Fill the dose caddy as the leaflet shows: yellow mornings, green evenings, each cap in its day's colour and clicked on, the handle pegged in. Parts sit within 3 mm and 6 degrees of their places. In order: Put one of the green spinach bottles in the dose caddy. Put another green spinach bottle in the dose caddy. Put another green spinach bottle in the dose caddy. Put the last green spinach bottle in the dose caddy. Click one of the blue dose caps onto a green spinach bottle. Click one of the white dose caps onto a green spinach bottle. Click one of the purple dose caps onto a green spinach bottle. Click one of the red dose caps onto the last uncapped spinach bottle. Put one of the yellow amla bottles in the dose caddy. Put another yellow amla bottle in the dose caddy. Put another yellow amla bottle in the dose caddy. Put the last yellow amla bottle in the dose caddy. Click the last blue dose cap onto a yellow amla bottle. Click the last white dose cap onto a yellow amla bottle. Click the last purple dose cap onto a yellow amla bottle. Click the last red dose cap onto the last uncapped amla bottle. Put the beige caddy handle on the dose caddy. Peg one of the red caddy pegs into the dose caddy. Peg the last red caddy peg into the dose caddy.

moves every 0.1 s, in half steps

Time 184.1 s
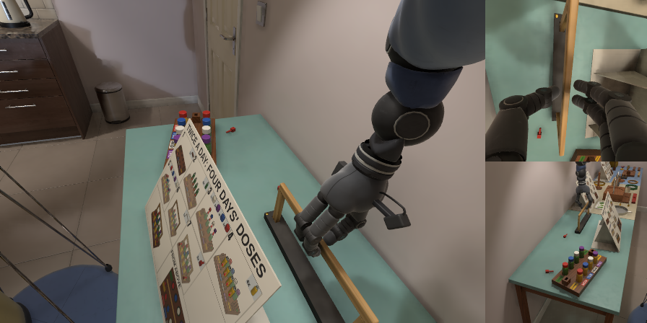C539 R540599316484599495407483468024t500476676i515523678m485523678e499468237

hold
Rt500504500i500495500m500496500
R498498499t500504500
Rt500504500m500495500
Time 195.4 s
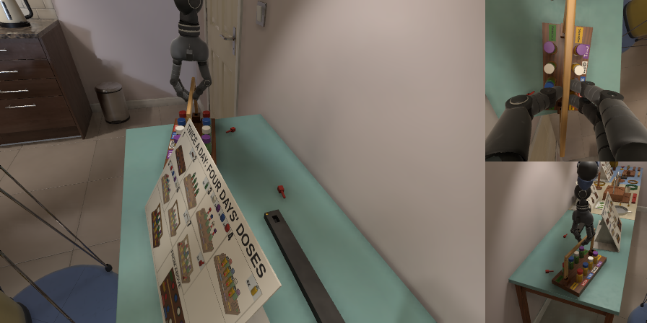C539 R458582441494600500401494491006t500484676i515513678m485513678e501455348

hold
R500500500
R498498501499500502500
hold
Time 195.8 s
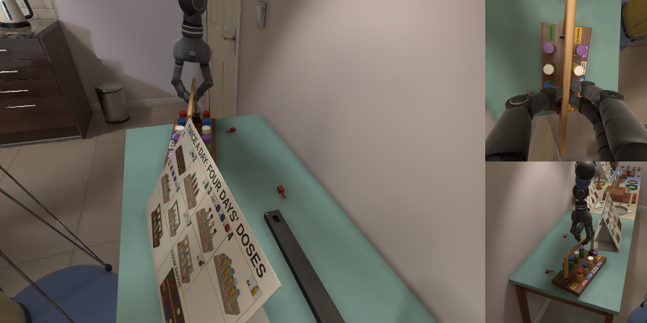C539 R459582441490600499401490491006t500484676i515513678m485513678e502456346

hold
R494500498501502498500
R490504497502502499500
R492502498502502501500
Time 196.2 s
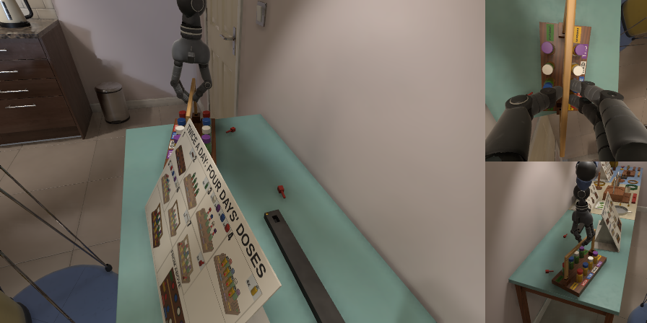C539 R458583440491600500401491492006t500484676i515513678m485513678e503457346

R496500499
hold
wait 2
R498498501
R499500502
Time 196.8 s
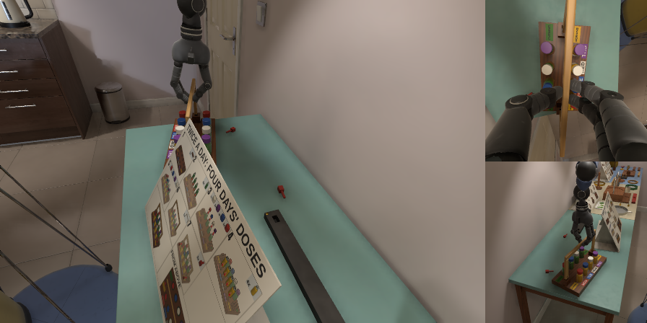C539 R458583440490600501401491492006t500484676i515513678m485513678e503457345

hold
R498502499
R498504499
R498506499
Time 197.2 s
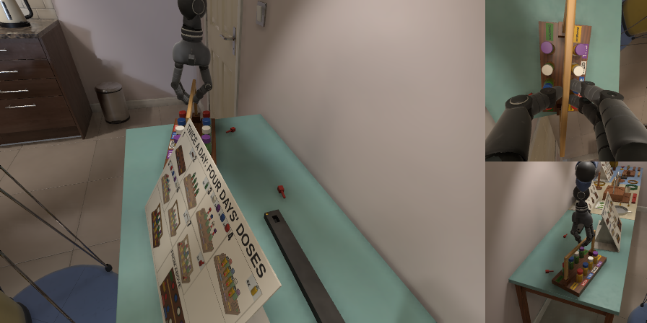C539 R458584440490600501401491492006t500484676i515513678m485513678e503458345

R498506501
R496506501
hold
hold
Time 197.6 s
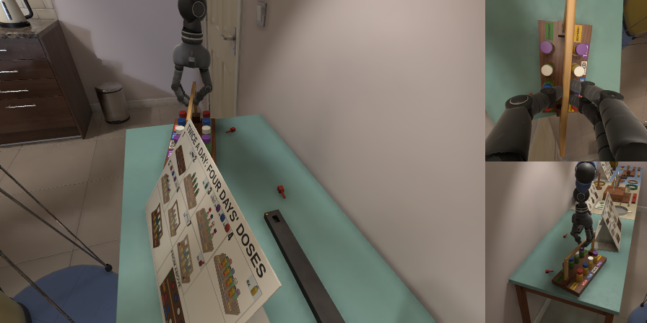C539 R458586440490600500401490492006t500484676i515513678m485513678e503459346

R498498499
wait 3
R498506501
R498518501
R498524501
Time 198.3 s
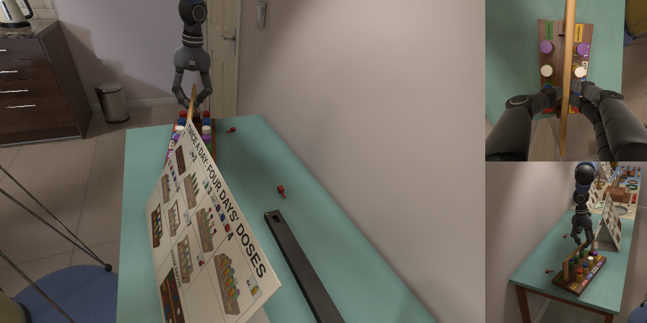C539 R458589440490600500401490492006t500484676i515513678m485513678e503460346

R498522501e500512508
R498516499
R496510499
R496506501
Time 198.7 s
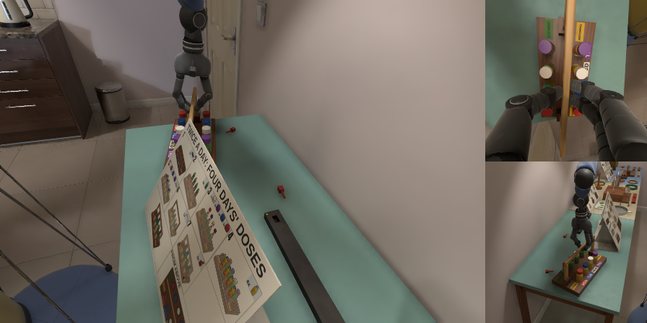C539 R458592440490600501401491492006t500484676i515513678m485513678e504462347

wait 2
R498502501t500509496i500492497m500492497
R496500501t500499500i500499500m500499500
R496500501t500499500i500501500m500501500
Rt500498500i500503500m500503500
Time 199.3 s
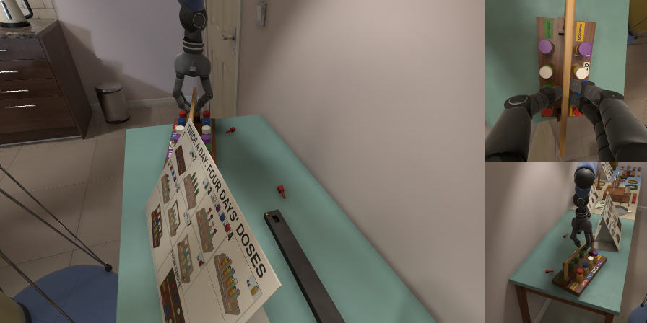C539 R458592440491600501401491492008t500483676i515513678m485514678e504462347

Rt500497500i500504500m500504500
Rt500492500i500510500m500509500
Rt500486500i500515500m500515500
Rt500489500
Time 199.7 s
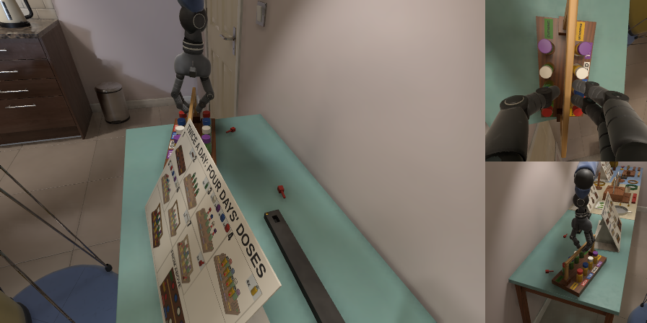C539 R458593440490600501401491492025t500475676i515523678m485523678e504462347

Rm500508500
R498496501t500501500i500500501m500500501
R499484504t500503500i500497500m500496500
R501466504t500500501i500499500m500499500
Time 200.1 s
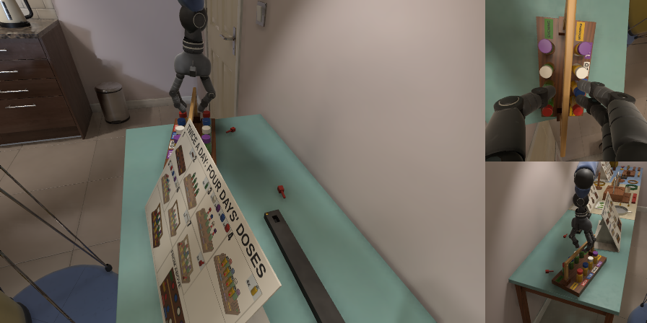C539 R459591441490600501401491492036t500470676i515529678m485528679e503462347

R511454513500504500500t500501501i500499500m500499500
R525454525498510499500
R537470541498524499500t500501500
R550488554499538498500e491508527
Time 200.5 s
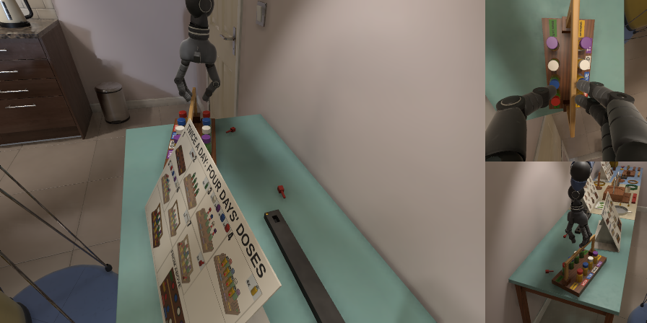C539 R464583446490600501400490501034t500471677i515528678m485528678e502458348

R559516559497552497500e493528533
R561538559497564497500e494546540
R558558554497570495500
R555566551497570495500
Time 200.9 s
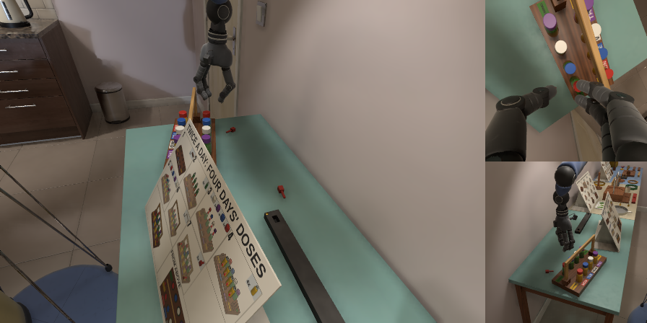C539 R477591458492600501411492545034t500471677i515528678m485528678e501466356

R551570550499572496500
R549572552500572494500
R548576547498566493500
R546576547499558496500e477568550
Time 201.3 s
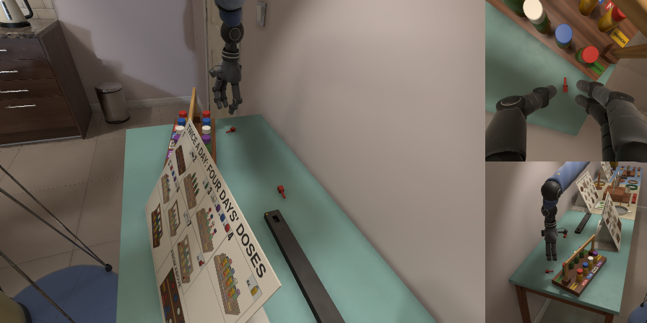C539 R487604468495600502440495580034t500471677i515528678m485528678e498482365

R539568541501542496500
R529558530501524496500
R518542519501510496500
R510528511
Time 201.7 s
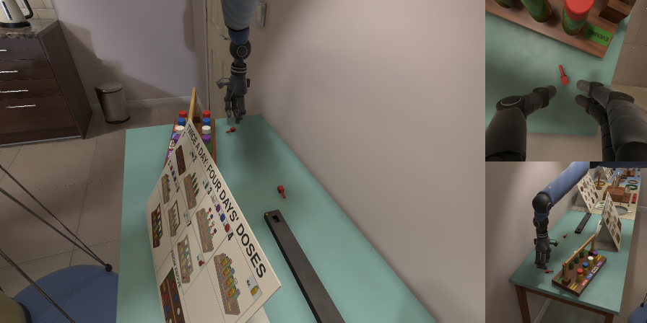C539 R496620476496600501463497593034t500471677i515528678m485528678e494492373

R503512505
R498504501
R498500499
hold
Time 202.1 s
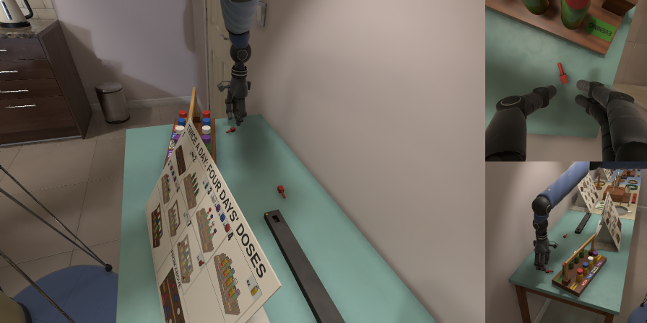C539 R497622477497600502463497593034t500471677i515528678m485528678e493494374

hold
R496510499500504500500t500502500i500498500m500497500
R497522497500506500500t500503499i500497499m500497499
R497536495500506500500t500509497i500493498m500493498
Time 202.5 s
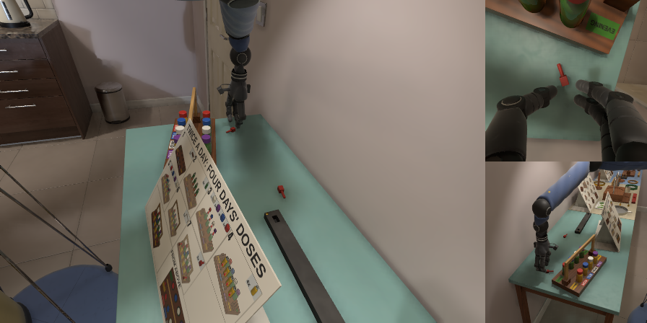C539 R497625476497600502466497594030t500473676i515526678m485525678e493496374

R499540496500506500500t500503499i500498499m500497499
R497532497t500506498i500495499m500495499
R496518499t500499501i500500501m500500501
R498506501t500497501i500501501m500502501
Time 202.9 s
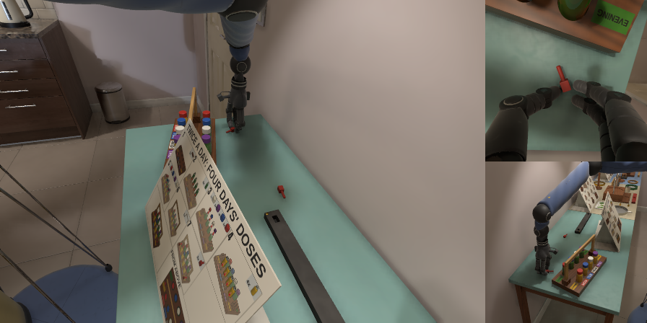C539 R497632476497600502468497595021t500478675i515522677m485521677e493501374

Rt500496502
R498500499
Rt500496501
Rt500496502
Rt500495502
Rt500500501i500496500m500496500
R499502498500502500500t500509501i500490500m500489500
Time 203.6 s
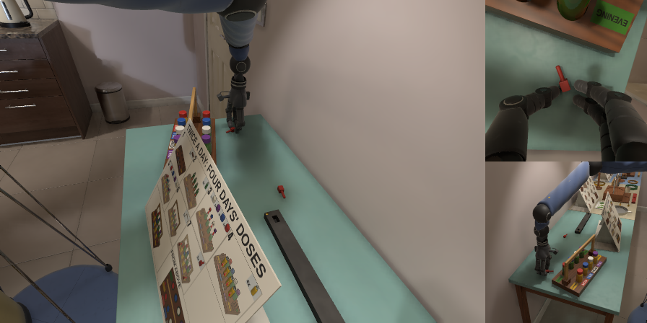C539 R497632476497600502468497595024t500477676i515523678m485524678e493501374

R499502496t500503499i500497499m500497499
Rt500510497i500493498m500493498
Rt500514494i500490496m500490496
Rt500513496i500490497m500490497
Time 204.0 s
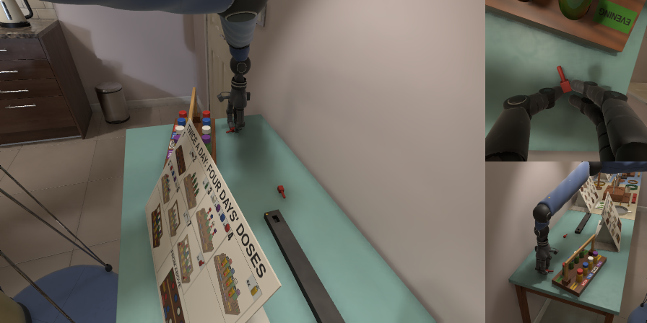C539 R497632475497600502469497595007t500485674i515516677m485514676e493501374

hold
Rt500507498i500490497
Ri500489497
Rt500508497i500488496
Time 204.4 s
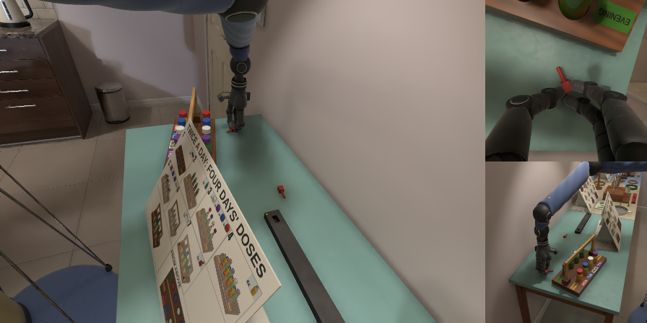C539 R497632476497600502469497595003t500487674i515516677m485507674e493501374

Rm500499500
R498498499
R496492499
R496484499
R490460491e506478493
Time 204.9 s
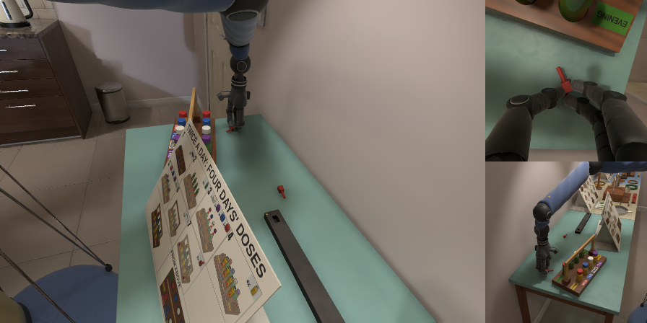C539 R497630475497600502469497595002t500487674i515517677m485507674e493501373

R480436482501498498500e514460479
R467418467502488499500e526442463
R455414451501476496500e529438452
R450412444502462494500e529434443
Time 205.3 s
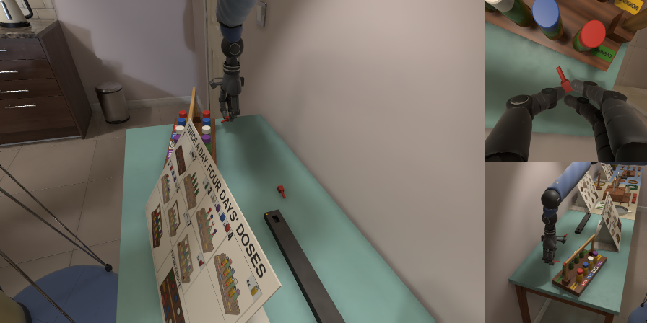C539 R491615469499600504460496592002t500487674i515517677m485507674e499488364

R447416441504448493500e525434442
R447416441504436491500e522428440
R447416441505430489500e515422442
R446418438505428489500
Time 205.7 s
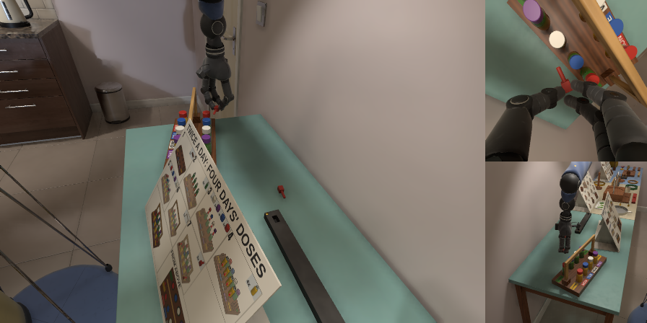C539 R480597456504599510425497566002t500487674i515517677m485507674e504472351

R442420437505426489500
R434432437505426489500
R425442437505426489500e507448440
R417460437507426489500e506460446
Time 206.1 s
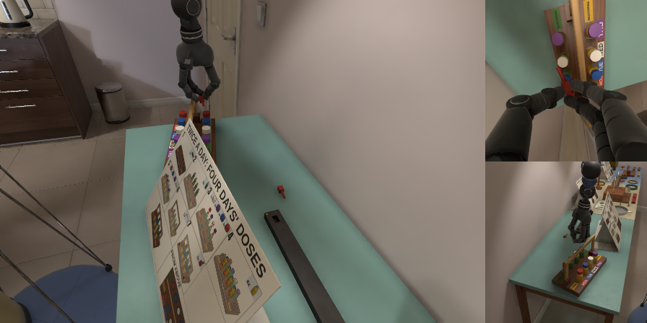C539 R465581441507598520401505511002t500487674i515517677m485507674e506458337

R409476435507426489500e507476450
R410500433505426489500e512498455
R416520433505426489500e515518458
R429544432507426489500e521540452
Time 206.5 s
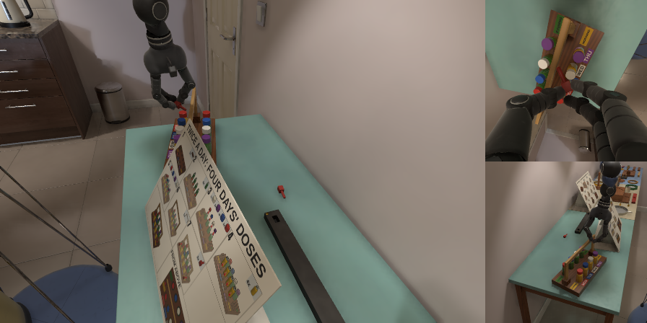C539 R447583427503596528411515458002t500487674i515517678m485507674e507455329

R446562430507428489500i500487495e525556442
R468578432507430489500e526572432
R485588436506436491500
R496596443506448493500
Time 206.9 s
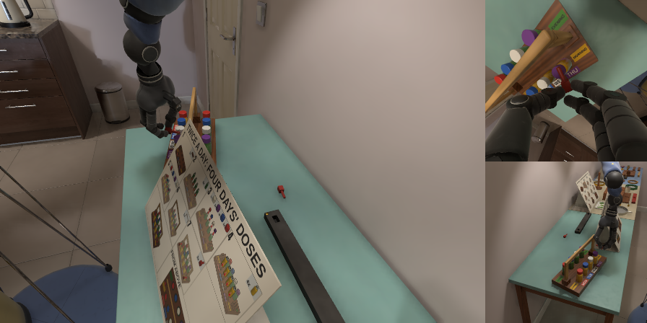C539 R441600413496594532443524422002t500487674i515517677m485507674e512469317

R502596451503460495500e517588426
R506586462503474497500e510572445
R505570474502488499500
R502546486
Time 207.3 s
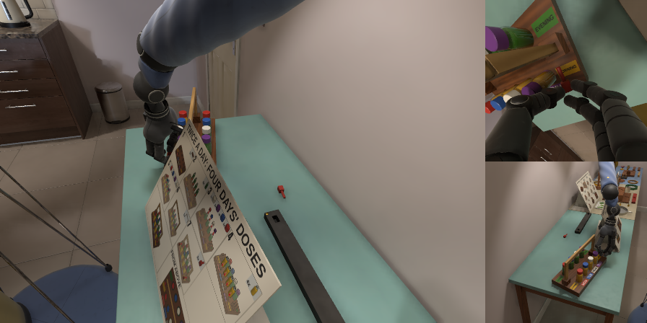C539 R443618405493594533457527414002t500487674i515517677m485507674e515485306

R498530493
R498512499500500500500
R498504499
R500498500
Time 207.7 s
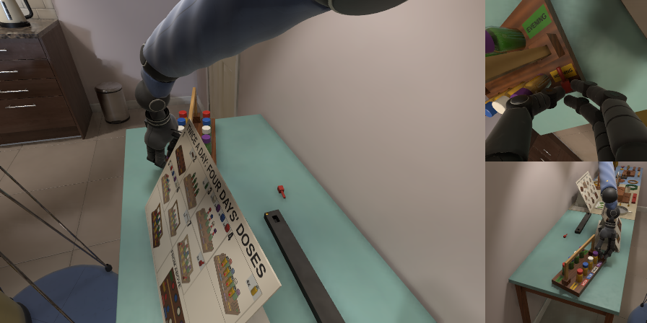C539 R443621405492594533457527414002t500487674i515517677m485507674e515489305

R502498501
hold
R500498500
hold
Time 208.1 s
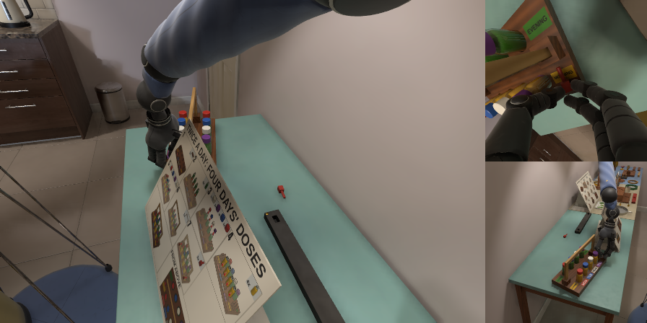C539 R443621405493594533457527414002t500487674i515517677m485507674e515489305

hold
Rt500507498i500486495
hold
R498496501
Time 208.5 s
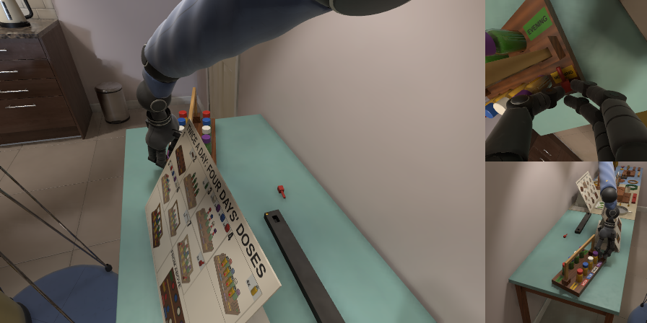C539 R443621405493594533457527414002t500487675i515516678m485507674e515489304

R502494501501498498500
R509494498501496496500
R509494498t500509497i500486495m500499500
R506496500
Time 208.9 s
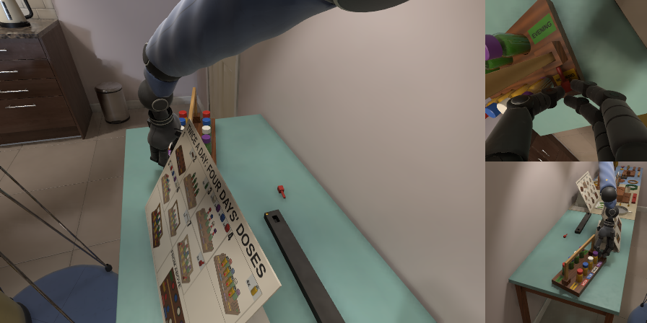C539 R445620405493594534459528413002t500487675i515516678m485506674e515488303

R506498502
R506498502
R506498502
R506498502t500506498i500487496m500501501
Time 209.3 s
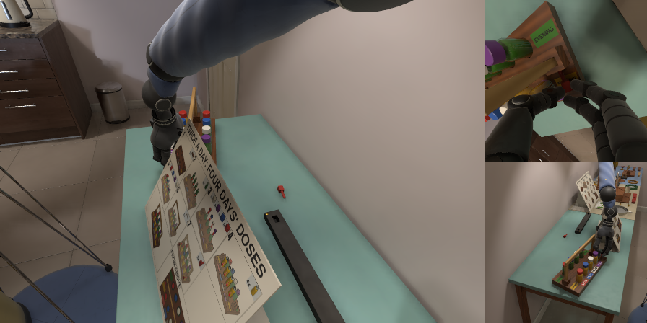C539 R447620405493594534458528413002t500487676i515517678m485506674e515488302

Ri500488496
R500498500t500505498
Rt500505498i500489496m500501501
Rt500504498i500490496m500502501
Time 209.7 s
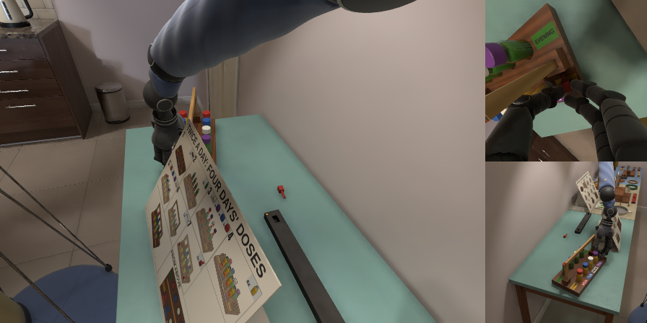C539 R448620405493594534458528413003t500486676i515516678m485507676e515488301

Rt500503499m500502501
Ri500491497m500502501
R498498501501500498500
R504498501501500488500i500491497
